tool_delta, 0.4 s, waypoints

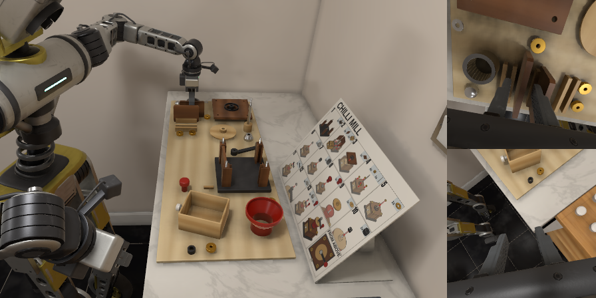R -158 486 361, 18 86 47, 93 0 -36, 42. L -85 634 1172, 0 100 0, 7 0 -100, 32. Camera 706, 3 58 81, 100 -6 0

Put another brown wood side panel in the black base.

R500500500 L500500500500500500468
